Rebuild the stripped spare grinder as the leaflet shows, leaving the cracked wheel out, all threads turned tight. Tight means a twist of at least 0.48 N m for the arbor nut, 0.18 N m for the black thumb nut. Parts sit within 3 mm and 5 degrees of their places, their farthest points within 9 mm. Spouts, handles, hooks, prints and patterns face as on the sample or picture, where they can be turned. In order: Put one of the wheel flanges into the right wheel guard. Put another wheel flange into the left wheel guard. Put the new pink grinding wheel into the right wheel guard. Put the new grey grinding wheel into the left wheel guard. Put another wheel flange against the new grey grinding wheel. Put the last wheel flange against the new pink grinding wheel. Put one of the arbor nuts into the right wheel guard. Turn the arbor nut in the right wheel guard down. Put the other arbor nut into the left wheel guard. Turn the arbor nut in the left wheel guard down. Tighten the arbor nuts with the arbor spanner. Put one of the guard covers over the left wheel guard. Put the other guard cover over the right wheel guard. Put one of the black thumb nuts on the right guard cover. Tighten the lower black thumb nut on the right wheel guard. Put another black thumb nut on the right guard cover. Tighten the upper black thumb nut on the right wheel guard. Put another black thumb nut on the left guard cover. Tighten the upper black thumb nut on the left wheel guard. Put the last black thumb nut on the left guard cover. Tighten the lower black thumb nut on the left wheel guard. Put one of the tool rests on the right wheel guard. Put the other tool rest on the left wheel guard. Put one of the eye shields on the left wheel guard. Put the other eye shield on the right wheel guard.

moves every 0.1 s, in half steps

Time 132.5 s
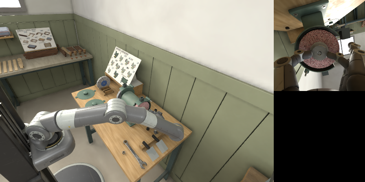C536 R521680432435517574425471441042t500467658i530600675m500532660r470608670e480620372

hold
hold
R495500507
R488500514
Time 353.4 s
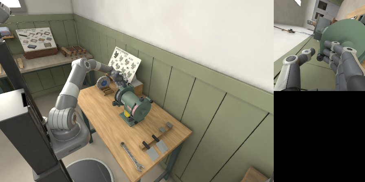C536 R485659497559496419481596481026t500474676i530523678m500523678r470527679e408614474

R522490518495486497500r500499500
R539508528506476502500r500493499
R549512532508470503500r500492498
R550510533508470503500r500497499
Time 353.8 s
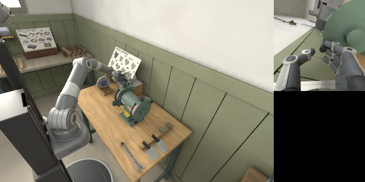C536 R493661503572498430483597480031t500474676i530525678m500528679r470523678e411611473

R525528517514484512500m500491498e536472486
R501542498516500519500m500497499r500501500
R478526479509514511500i500496499
R460496470498524499500
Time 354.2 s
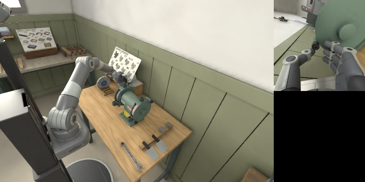C536 R492666501570509429475596488027t500472676i530524678m500523678r470523678e417608471

R451486466495530497500i500500499m500501500
R450490463493530495500t500505499i500501500
R475472480485516490500t500508498i500501500
R503454502479500485500t500505499
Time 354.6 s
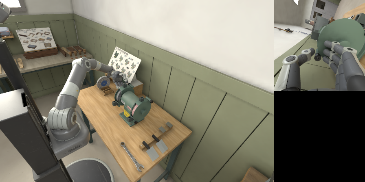C536 R485660496559499419479596483026t500474676i530524678m500524678r470524678e410612473

R523474519490486490500t500502500e485508504
R538504529503476500500e513486492
R547512533507470505500t500499500r500493499e526472487
R549512535507470505500m500494499r500497500
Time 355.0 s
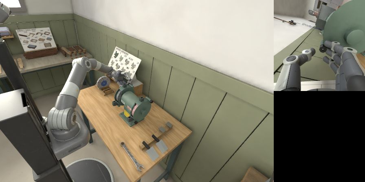C536 R493661503572499430483597480031t500475676i530525678m500529679r470524678e410611473

R526528516512484511500m500491498r500499500
R501542498517500517500i500495499
R478526479509514511500m500499500
R460496470498524499500i500498500
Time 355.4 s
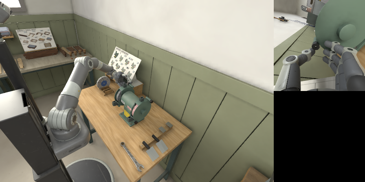C536 R492666501570509429475596488027t500472676i530524678m500523678r470523678e414608471

R451486466495530497500
R452488464495530497500t500505499
R475472480485516490500t500508499
R503456502479500485500
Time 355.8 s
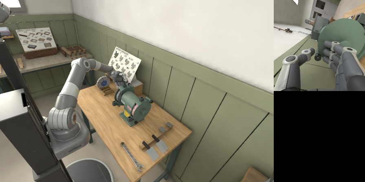C536 R485660496559499419479596484026t500474676i530523678m500523678r470524678e408613474

R523476519490486490500t500502500
R538502529503474500500e526478491
R546510532507470505500t500499500r500493499
R549510534505470503500r500498500
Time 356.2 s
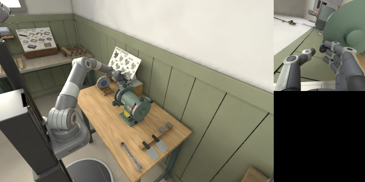C536 R493660502572499430482597481031t500475676i530524678m500530679r470523678e410611472

R526528518513484509500m500490498
R503544500517500517500m500495499
R481528479509516511500m500499500
R460496470497524500500
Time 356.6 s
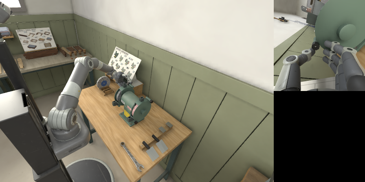C536 R492666501569509428475596488027t500472676i530524678m500523678r470523678e414609471

R450486467495528497500
R450488463496530495500t500505499m500501500
R472472478486518488500t500508498
R502454504479500485500t500505499
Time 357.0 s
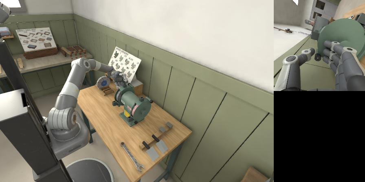C536 R485660496558499419479597484026t500474676i530523678m500523678r470523678e408613474

R522476521489484492500t500502500e500498500
R539504528503474500500
R549510532508470503500t500499500r500493498
R546508535504472501500m500494499
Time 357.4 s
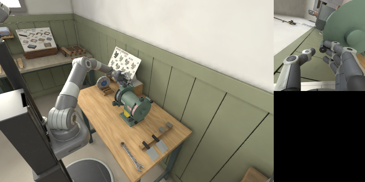C536 R491660501570498429483597480033t500475676i530523678m500531680r470524678e411611472

R518514513505496503500m500491498r500499500
R499518494505516506500i500498500
R496520492504516505500
R493506495502506501500m500499500
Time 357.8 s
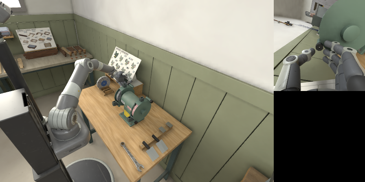C536 R493664502567503426479597485025t500474676i530524678m500523678r470523678e413613473

Rm500501500
hold
hold
hold
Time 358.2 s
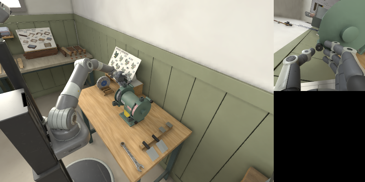C536 R492663502567503426479597485026t500474676i530524678m500523678r470523678e413613473

R501500498t500505500i500495500m500496500r500494500
hold
R501500498501500498500i500495500m500496500r500494500
R501500498503500495500t500505500i500494500m500496500r500494500
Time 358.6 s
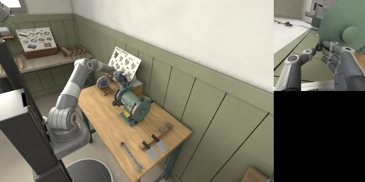C536 R492663501567503426480597486018t500478676i530519678m500520678r470518678e413613473

R501498498507500493500t500505500i500495500m500496500r500494500
R500498500507500493500t500499500i500494500m500496500r500494500
R500500500510502490500t500499500i500494500m500496501r500494500
R500500500512502486500i500494500m500496501r500494500
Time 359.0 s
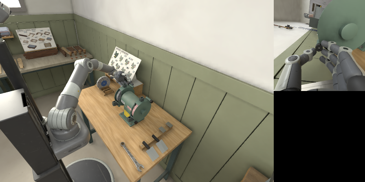C536 R493663502566503425487599492014t500478676i530513679m500516678r470511679e413614473

R501498498513500485500i500494500m500495500r500495500
R501496498514500483500i500499499m500494499
R501494498519500479500t500506498i500496498m500496498r500497498e510492497
R501494498523500474500t500517493i500491496m500490496r500492496
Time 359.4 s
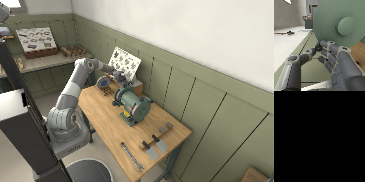C536 R493663501567503426502600505012t500479676i530511678m500514679r470506678e414613473

R501492498525502471500t500527487i500486494m500485493r500487493
R500494500525502471500t500528486i500484493m500482492r500488494
R500496500525500471500t500523489i500486494m500483493r500493497
R497496500524500473500t500519491i500487494m500486494r500499500
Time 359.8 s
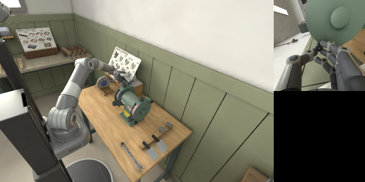C536 R493661501567503426523594524005t500483674i530511678m500512678r470494672e414612473

R497496500524500473500t500521490i500485493m500485493
R497496498525502471500t500523488i500483492m500485493r500499499
R495496497525502471500t500523489
R494498498524500473500t500522489
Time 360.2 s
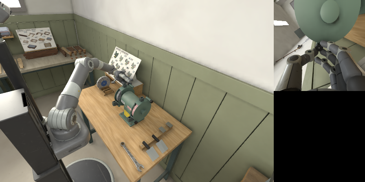C536 R493660501567503426542581541004t500485674i530511678m500512677r470494671e415611472

R494500498519500479500i500484493e507494497
R496500499512500486500
R500500500494500505500
hold
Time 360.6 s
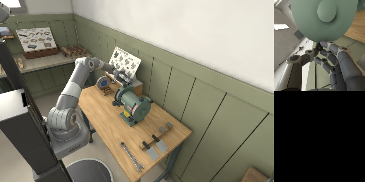C536 R493660501566504425543580543003t500485674i530511678m500512677r470494671e416610472

hold
hold
Ri500481491
R496500499505500493500
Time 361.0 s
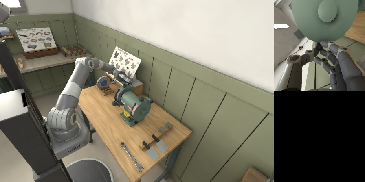C536 R493660501567504426544579543003t500485674i530511678m500512677r470494671e416610472

R494502498511500484500
R491502499516500477500t500520490i500482492
R491500499520500475500
R500500500500500500500
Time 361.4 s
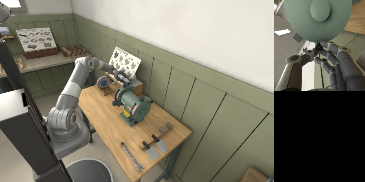C536 R493660501567503426553568551003t500485674i530511678m500512677r470494671e415609472

hold
Ri500480491
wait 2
Rt500519490i500481491
R497500500t500509496i500491496m500493497
Rt500499500i500500501m500501500
R496498502t500498500i500501500m500502500r500502500
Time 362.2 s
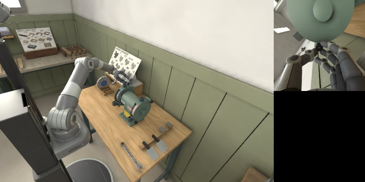C536 R493660501567503426550572548004t500484674i530512679m500512677r470494671e415610472

R493498503t500498500i500503500m500503500r500503500
R484494508t500497500i500503499m500503500r500505501
R473488520500498500500t500490501i500511499m500509500r500518504
R460470536504496508500t500485501i500514498m500514499r500520504
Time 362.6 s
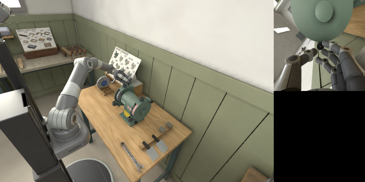C536 R489659503568503426550572548014t500480674i530518679m500517678r470500672e412610472

R460452540509496519500t500489501m500512500r500521504
R496436517510494527500t500494501i500507500m500507500r500519504
R535428488510492531500r500514503
R558432470511490532500i500499501e552402436
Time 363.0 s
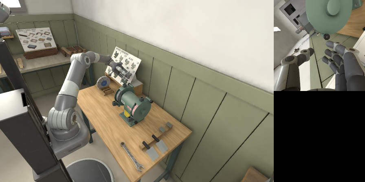C536 R488646507569520430533577555035t500470676i530530678m500528678r470524677e413599467

R560440467511488532500i500499500
R559450468509488533500r500502500
R561458469509486533500
R563468469509486533500r500501500
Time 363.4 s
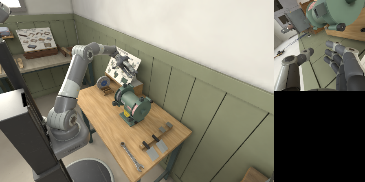C536 R501636501567542439508578563035t500469676i530528678m500528678r470528678e423582452

R565478470510486531500
R564498474510484531500
R564516479509484533500
R559532483507482532500
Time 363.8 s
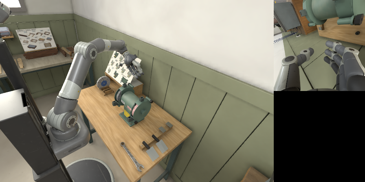C536 R515635495560562449482572567035t500469676i530528678m500528678r470528678e433575442

R551544490508482530500
R541552494508482530500
R533558499508480530500
R525564503508480530500
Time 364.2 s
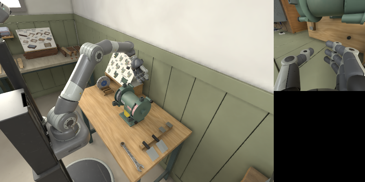C536 R524647494550577461457562566035t500469676i530528678m500528678r470528678e442575436

R518566505509480529500
R515568510509478529500e547512479
R509570511509478529500
R508572513509478529500
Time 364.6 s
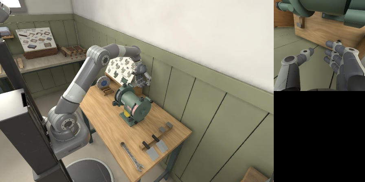C536 R528662496537589473435546560035t500469676i530528678m500528678r470528678e452578433

R503576517510478527500
R499578519512478528500
R497582518512478528500
R498588520513478526500
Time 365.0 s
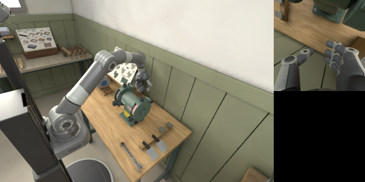C536 R527677500523596483419528552035t500470676i530528678m500528678r470528678e462585431

R497594522514478525500
R497596522514478522500
R497592522513480519500
R496576517511484515500
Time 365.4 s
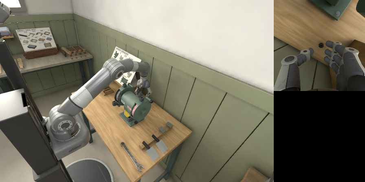C536 R526700506505600496408506538035t500470676i530528678m500528678r470528678e473596431

R496556512508490510500
R499528504
hold
R498500499502500501500
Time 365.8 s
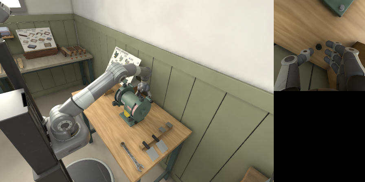C536 R526708507501600499406501534035t500470676i530528678m500528678r470528678e476601431

hold
R500500500
hold
R500500500500498500500
